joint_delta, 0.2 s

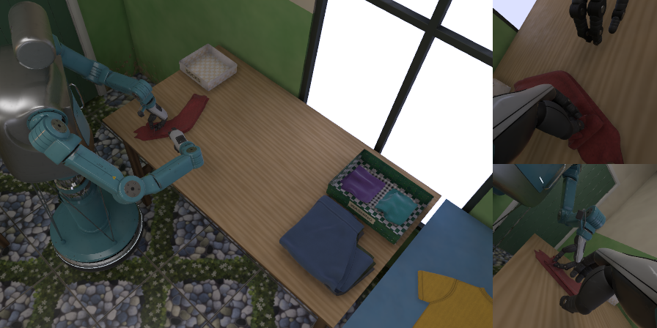R joints 46 35 -50 72 118 -69 -89, 463 -114 77, -5 48 -88, -10 87 48, 40, tips 15 19 124, 21 74 125, 4 74 125. L joints 37 12 -54 99 22 -98 51, 403 41 28, -40 3 -92, -91 8 40, 0, tips 16 -41 123, 20 -56 125, 4 -54 124. Torso joints 322. Base. Camera 304 -1265 1538, 22 53 -82, 94 -35 3

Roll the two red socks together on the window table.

R500499500498500499498501t500500500i500500500m500500500 L507503494498503506504509t499507501i501496500m500494501 B500500500
